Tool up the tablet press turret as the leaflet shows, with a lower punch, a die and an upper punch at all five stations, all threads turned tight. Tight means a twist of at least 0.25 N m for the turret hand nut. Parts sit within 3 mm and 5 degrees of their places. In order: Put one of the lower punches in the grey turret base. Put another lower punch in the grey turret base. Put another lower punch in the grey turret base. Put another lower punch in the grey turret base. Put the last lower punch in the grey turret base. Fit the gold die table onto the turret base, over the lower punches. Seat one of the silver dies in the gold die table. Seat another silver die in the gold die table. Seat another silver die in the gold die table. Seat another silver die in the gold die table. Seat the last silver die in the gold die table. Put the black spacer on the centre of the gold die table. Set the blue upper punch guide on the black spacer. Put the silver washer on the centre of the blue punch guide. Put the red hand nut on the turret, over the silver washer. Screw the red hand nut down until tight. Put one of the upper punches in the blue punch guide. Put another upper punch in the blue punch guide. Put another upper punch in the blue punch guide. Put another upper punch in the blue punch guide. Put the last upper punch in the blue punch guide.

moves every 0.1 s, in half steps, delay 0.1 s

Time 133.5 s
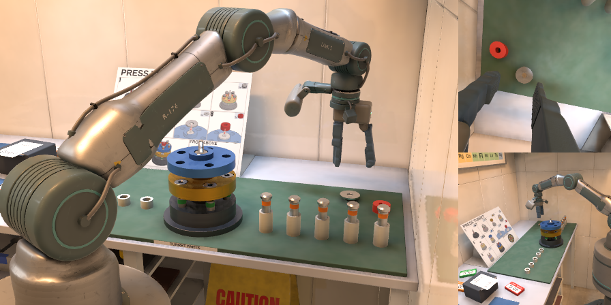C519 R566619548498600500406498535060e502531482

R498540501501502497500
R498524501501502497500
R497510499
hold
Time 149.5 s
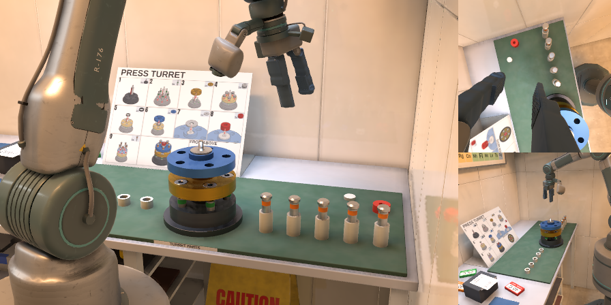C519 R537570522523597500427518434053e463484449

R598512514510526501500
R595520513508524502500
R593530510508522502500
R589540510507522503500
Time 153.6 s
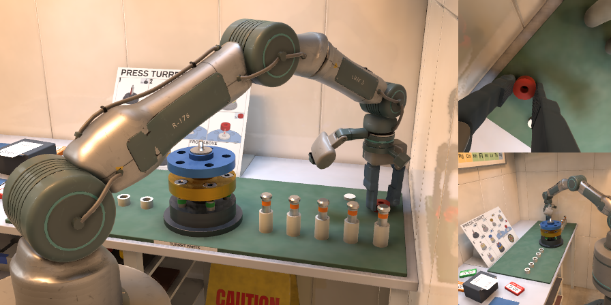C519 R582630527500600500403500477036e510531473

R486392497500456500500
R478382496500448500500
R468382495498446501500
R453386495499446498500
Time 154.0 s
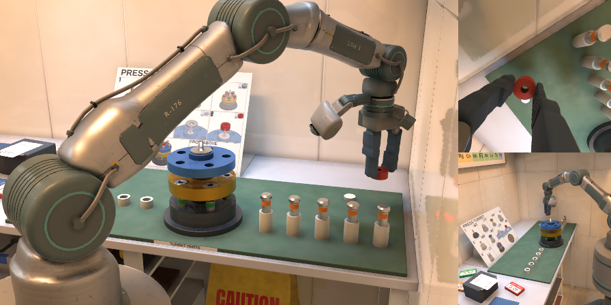C519 R578608527500600501416500446036e505520470

R443392495499444498500
R427402491498444501500
R416414489498446501500
R403430488498446501500
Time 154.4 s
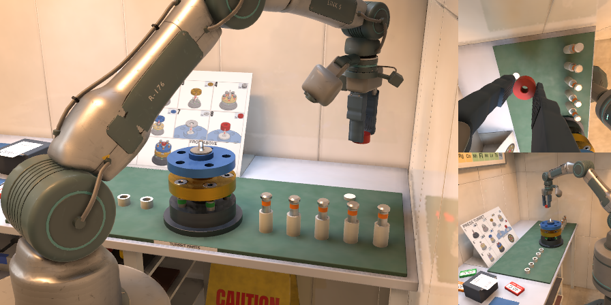C519 R565588526500600500443501418036e493505465

R393444487498446501500
R386458487498444501500
R383472487500444500500
R380484486500446500500
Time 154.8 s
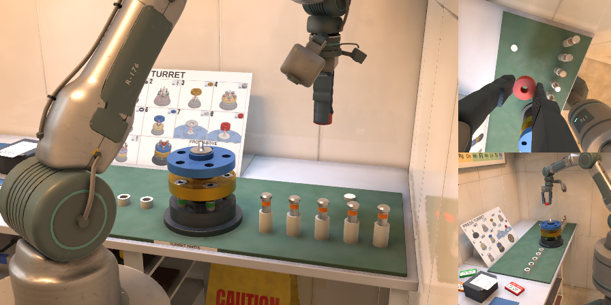C519 R543579523501600500479501402036e477492457

R379492485498446501500
R380498486498444501500
R380500486498444501500
R380502486498446501500
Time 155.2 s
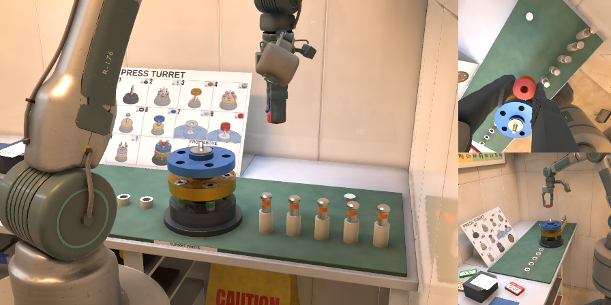C519 R519579521501600500518500402036e463484450

R380504486498446501500
R390508487500450500500
R400512487501454502500
R418516490499462503500
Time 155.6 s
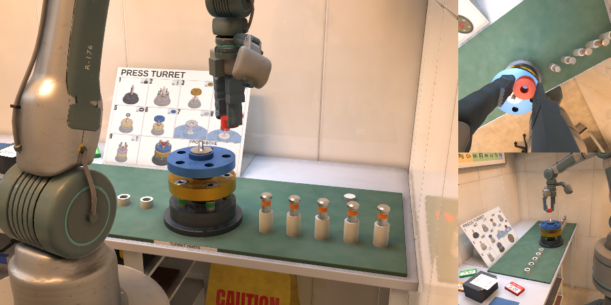C519 R497581519502600500552499414036e452479442

R434520491498468501500
R458522495500476500500
R475520495501484502500
R491510497501492502500
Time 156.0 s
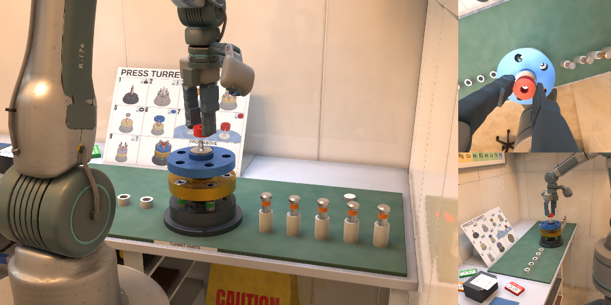C519 R487585518501600500566499425036e449479441

hold
R499498498
hold
R499498498
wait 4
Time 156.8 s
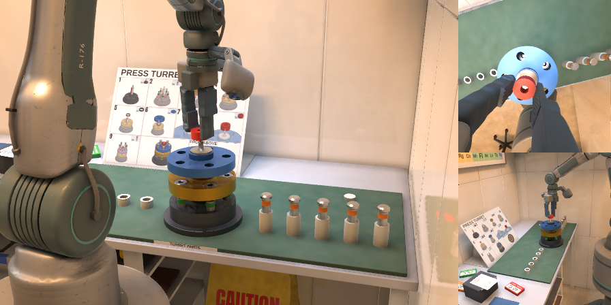C519 R487586518501600500567500426036e449479441

R498496497
hold
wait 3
R502498499
R503500501502500499500
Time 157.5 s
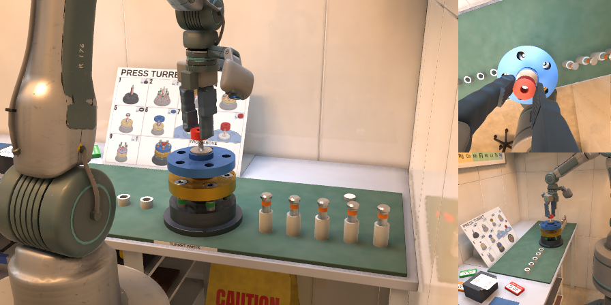C519 R487586518501600500567500426036e449479441

R503504501
R500506500
R499508498
R499510498
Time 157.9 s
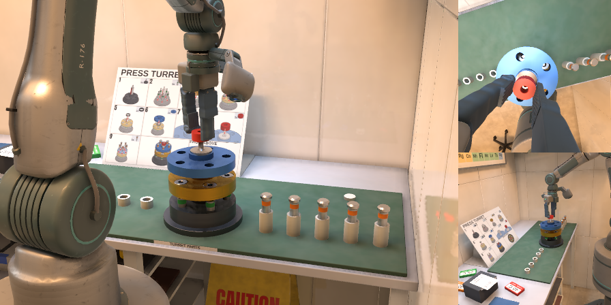C519 R487587518501600501567500426036e449479441

R499510498
R499510498
R501510497
R501508497
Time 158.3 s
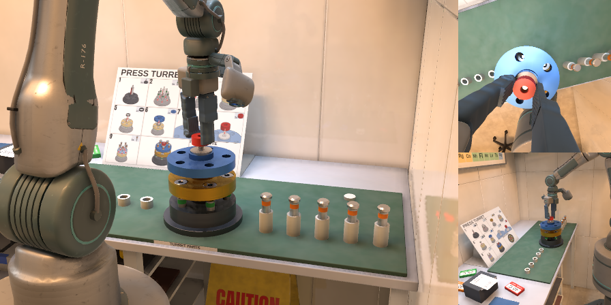C519 R487590518501600501567500426036e450479442

hold
R499498498
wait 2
R494498494500546500500
R487498492499592503500
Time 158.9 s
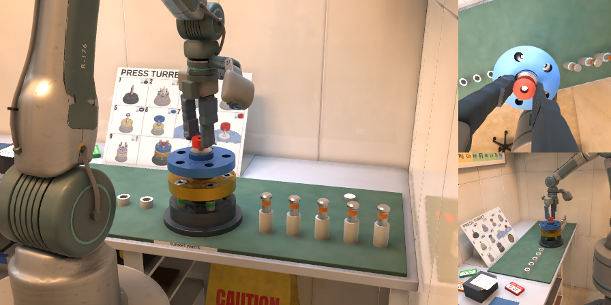C519 R487591518501600501566500425036e450479442

R482498491499616503500
R481498493499616503500
R480498499501616502500
R482498502501616502500
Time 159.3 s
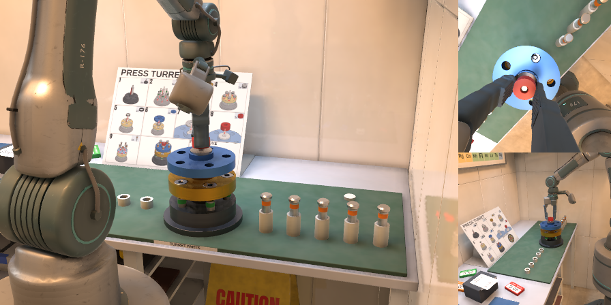C519 R484591517501600500492500400036e449479441

R483496507501616502500
R484498508501616502500
R486498512503618501500
R490498514503618501500
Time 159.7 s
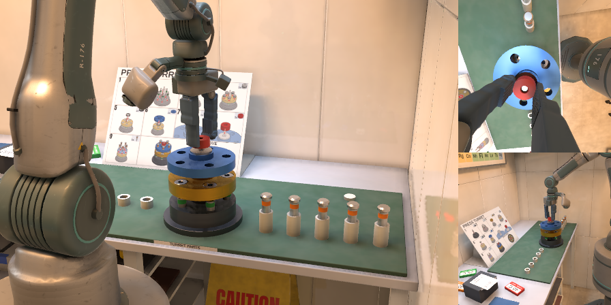C519 R480591519501600499422500438036e448479442

R493498514503618501500
R497498517501616502500
R501498516501616502500
R504498514503618501500
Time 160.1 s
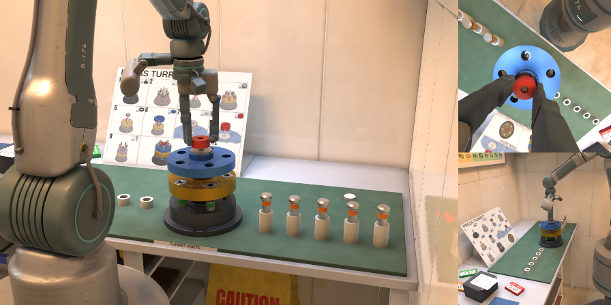C519 R479591522500600499401501516036e449480445

R508498512503618501500
R511498512502618499500
R513498508500618500500
R515498504502618499500
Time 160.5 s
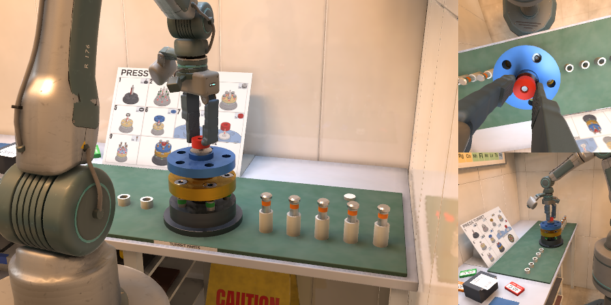C519 R481591525500600499445501584036e450481448

R518496502502616499500
R519496499502616499500
R518498495500618500500
R518504491502612499500
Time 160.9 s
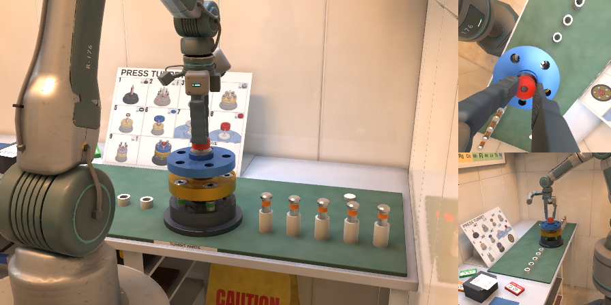C519 R485590526500600500524500597029e452481449

R509506492502572499500
R503508493
hold
R499498498500500500500
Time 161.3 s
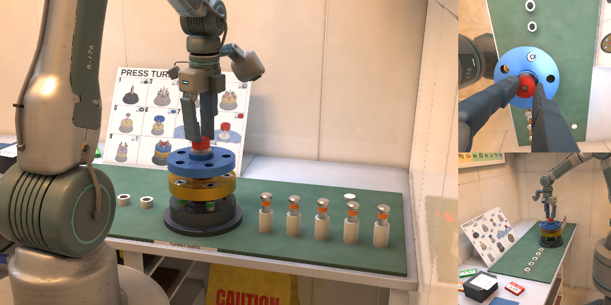C519 R487590525499600500562501578029e452481448

hold
hold
hold
R499498498502498499503
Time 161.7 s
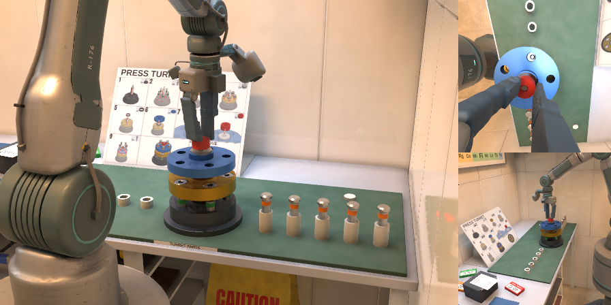C519 R487590525499600499563501578026e452481448

R499498498502500499526
R503498501
R507500500501500497500
R507498503501494497500
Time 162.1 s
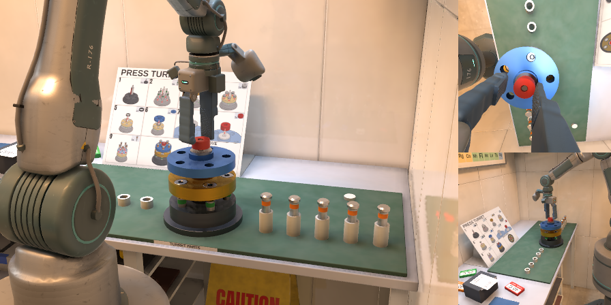C519 R487590526499600500563501578052e452481449

R501498502502484499500
R491496504500450500500
R482496505500410500500
R476498504500382500500
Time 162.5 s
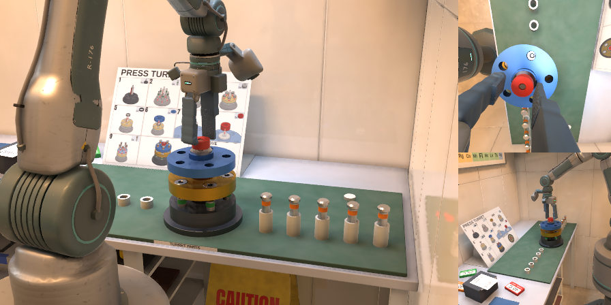C519 R487590527500600500543500590052e452481449

R473498499500376500500
R475500495500376500500
R476502490500376500500
R480506485500376500500
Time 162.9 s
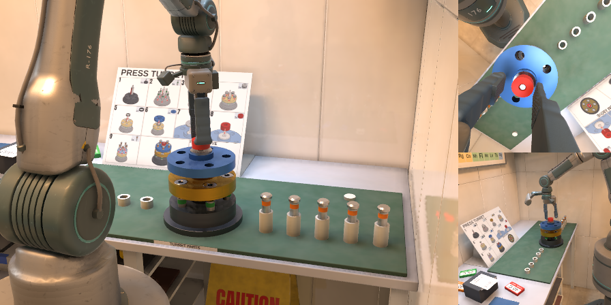C519 R482590527500600500459500591052e450481448

R484504480500376500500
R489504476500376500500
R492504474500376500500
R497506473499376498500
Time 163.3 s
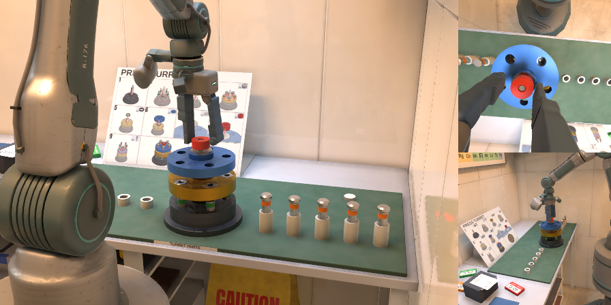C519 R479591523501600501404500526052e448480444

R502504474499376498500
R509504474497376499500
R513500477497378499500
R515498480497378499500
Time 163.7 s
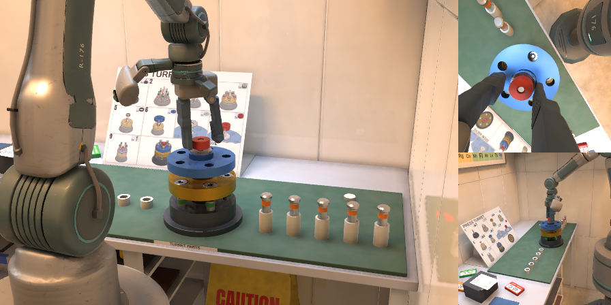C519 R479593518500600501418501443052e448479442

R520496484499376498500
R524498489499376498500
R526498495499376498500
R524498501499376498500
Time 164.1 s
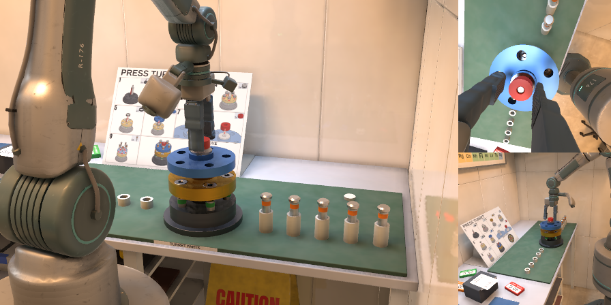C519 R483592515500600500491500400052e449479441

R523498506499378498493
R513498508499404498500
R504498509501440497477
R497498507502478499500
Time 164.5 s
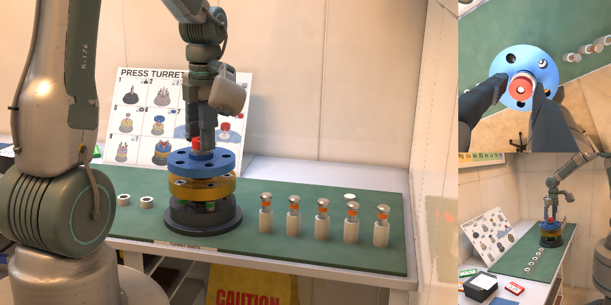C519 R487593517500600500561500421041e451480444

R496496498500508500500
R491496494500550500500
R484496491500588500500
R483496492501612502500
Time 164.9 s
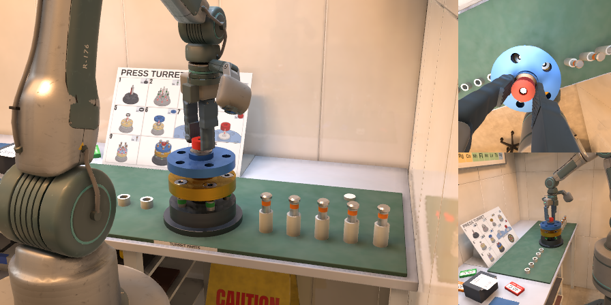C519 R486593517500600500548500412038e450479443

R481498496501616502500
R480498499501614502500
R481498503502614503500
R483498507504616502500
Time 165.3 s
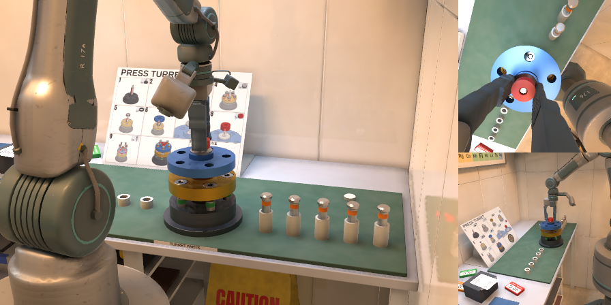C519 R483593517501600499469500405038e449479442

R485496510503616501500
R489496512503616501500
R491496516504616502500
R496496515503616501500
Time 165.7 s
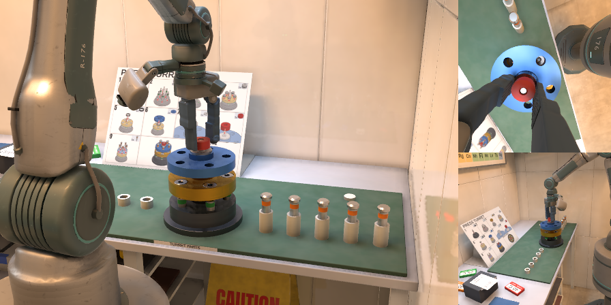C519 R480593519500600499410500457038e449480444

R499496517504614499500
R504496517504614499500
R507496514504616499500
R512496514503616501500
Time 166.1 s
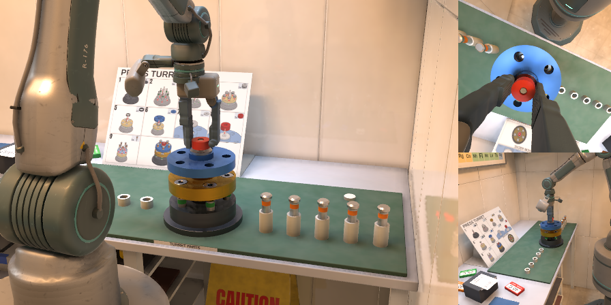C519 R479593523500600499407500536038e450480447

R514496510503616501500
R517496508502616499500
R518496505502616499500
R519496499502616499500
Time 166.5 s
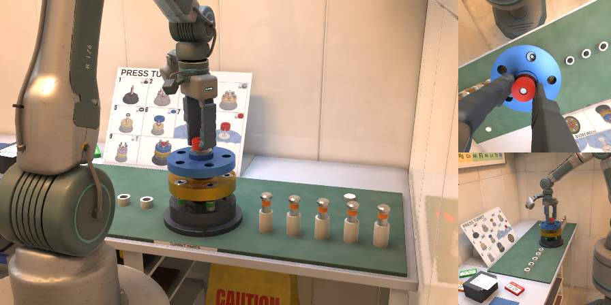C519 R482593526500600499463501593038e451481449

R519496497502616499500
R519496492502616499500
R518496488502614499500
R516496484502614499500
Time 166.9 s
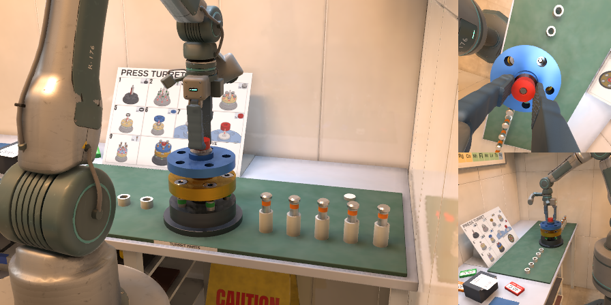C519 R486593526499600500542500591038e452482449

R512496482502616499500
R510496479499616498500
R507496478499612498500
R503496483499578498500
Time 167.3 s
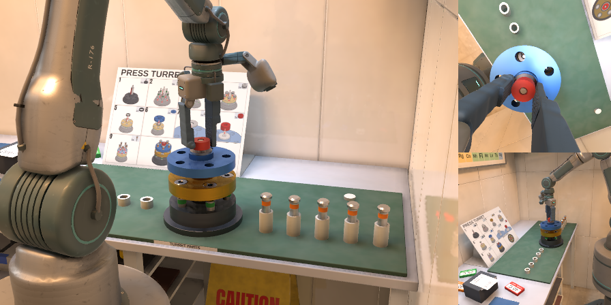C519 R488593523500600501595500532038e452481447

R501496490499536498500
hold
hold
R498496494500506500514
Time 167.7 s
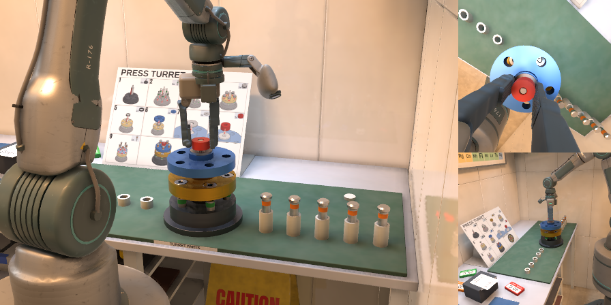C519 R489593522500600501600500506038e452481447

R498496494500508500500
R503496498499496498500
R506496501497472499500
R502498511500432500500
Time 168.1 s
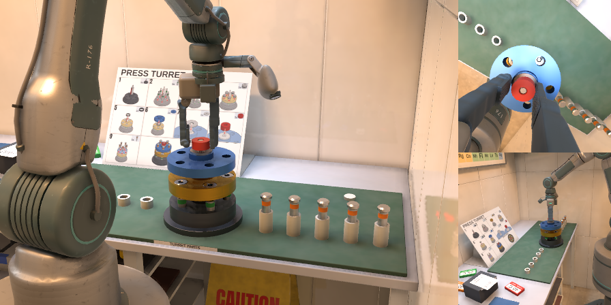C519 R489593522501600500600499507052e452481447

R497498517500398500500
R489498519499380498500
R483498518499378498500
R477498513500376500500
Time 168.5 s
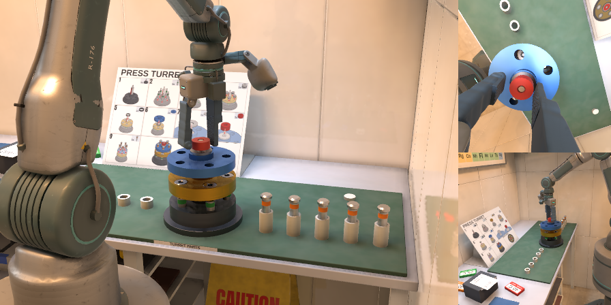C519 R488593525501600500572500570052e453482450

R476498507500376500500
R475498502500378500500
R476498497500378500500
R477496491501378502500
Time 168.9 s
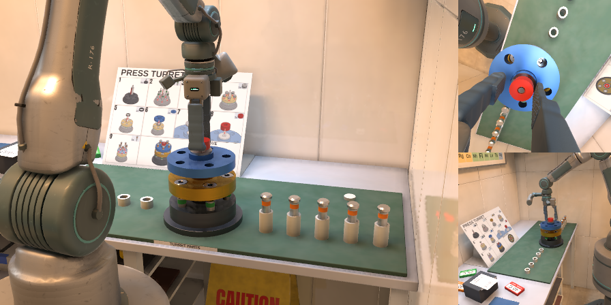C519 R484593527501600500493501600052e451482450

R477496487501378502500
R482498483500378500500
R484500480500378500500
R489498476500376500500
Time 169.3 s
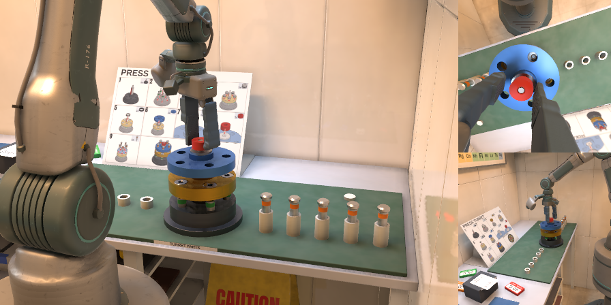C519 R479593525501600500420500559052e449480447

R494496473497376499500
R499498474497378499500
R505498475499378498500
R510498476500378500500
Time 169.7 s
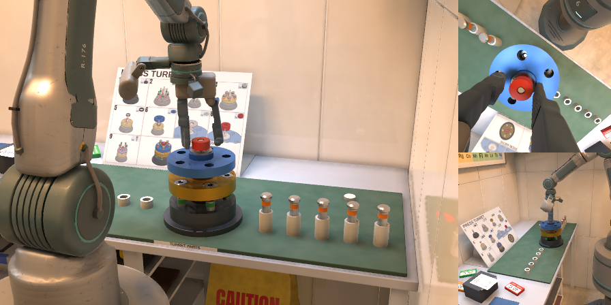C519 R478593520500600500403500477052e448479443

R514496478499378498500
R518498481497378499500
R522498486499376498500
R523498492499376498500
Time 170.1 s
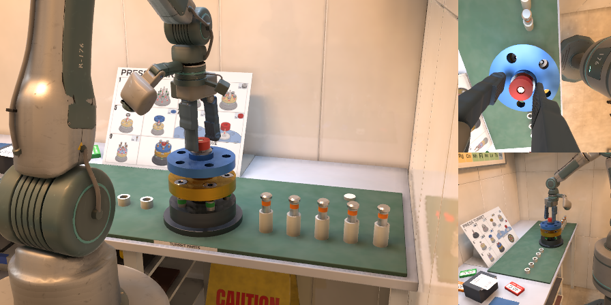C519 R481593516500600500454500411052e449479441

R524498496499378498500
R523498502499378498500
R521498506499384498493
R511498509501412497500
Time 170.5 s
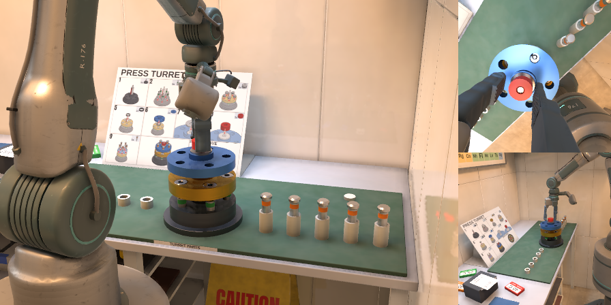C519 R486593516499600500538501408052e450479443

R504498509501448497477
R496498505501484497500
R496496498500516500500
R491498494500558500500
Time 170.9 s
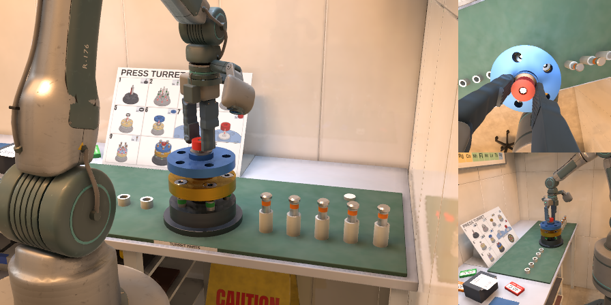C519 R487593518500600500565500424038e451480444

R484498491500594500500
R481498493500614500500
R481498496501616502500
R481498501501614502500
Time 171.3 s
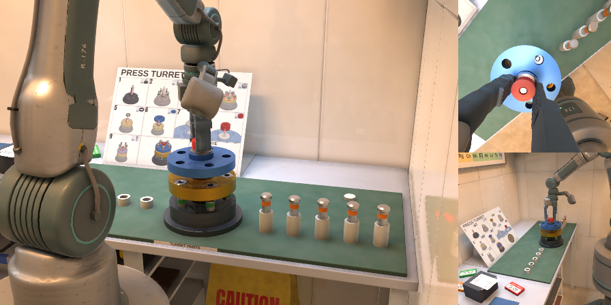C519 R484593517501600500505500400038e449479442

R482498505502614503500
R484498508502616503500
R486498512504616502500
R490498514504616502500
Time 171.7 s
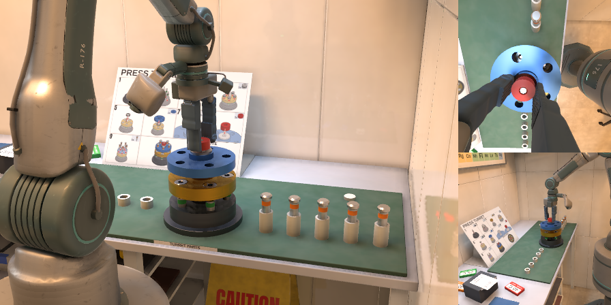C519 R481593518501600499431500428038e449479443

R493498514504616502500
R497498517503616501500
R501498516503616501500
R506496516503616501500
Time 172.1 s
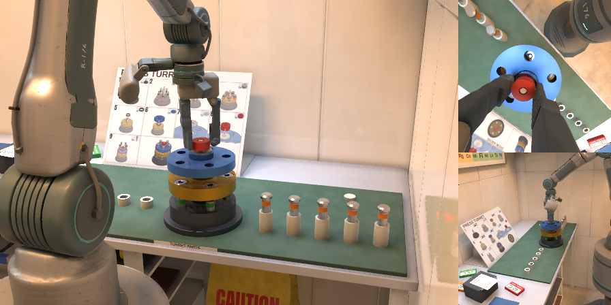C519 R479593521500600499400500501038e449480446

R509496513503616501500
R512496511504616499500
R514496510504614499500
R516496506503616501500
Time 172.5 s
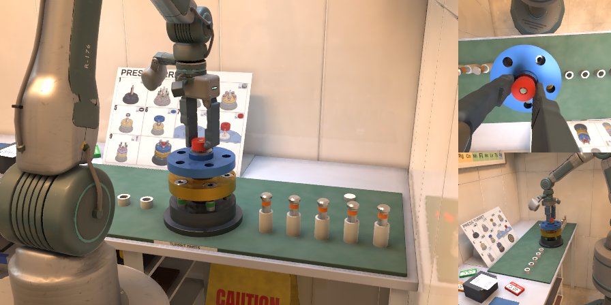C519 R481593525500600499432501573038e450481448

R518496502503616501500
R519496499502616499500
R518496495502616499500
R518496491502616499500
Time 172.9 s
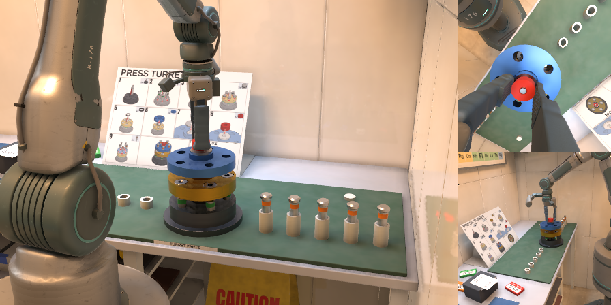C519 R484593526500600500506500600038e452482450

R516496487502616499500
R513496484502616499500
R512496482502616499500
R508496480500616500500
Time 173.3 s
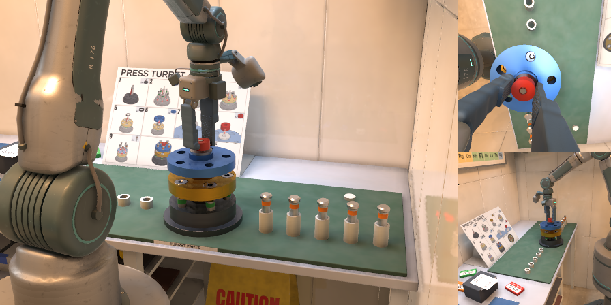C519 R488593525500600500577500564038e453481449

R506496479500608500500
R502496484500570500500
hold
R498496497499504498500
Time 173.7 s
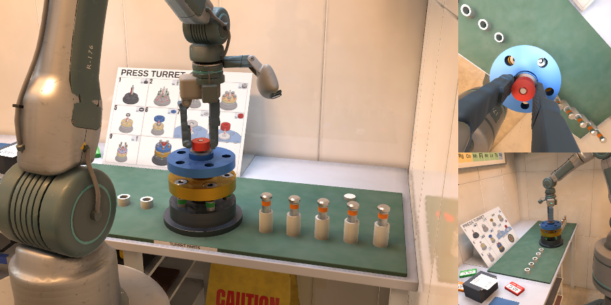C519 R489593522500600501600500507038e452481447

R498496497
hold
hold
R498496494500506500513
R499496496500508500500
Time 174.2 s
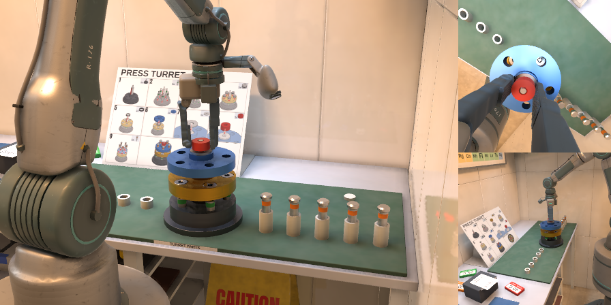C519 R489593522500600501600500505038e452481447

R503496498500496500500
R507496503499472498500
R502498511499432498500
R495498518499398498500
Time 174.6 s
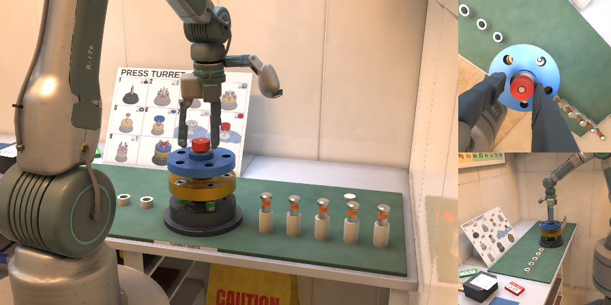C519 R490593523501600500597499524051e453481448

R486498519500380500500
R482498517500378500500
R479498512500378500500
R478498507500378500500
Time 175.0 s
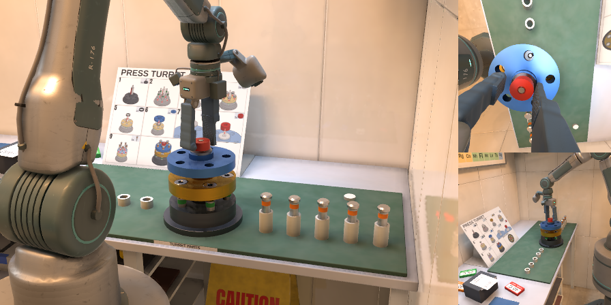C519 R487593526500600500546500589051e452482450

R475498502500376500500
R474498498500376500500
R476498492500378500500
R478496488500378500500
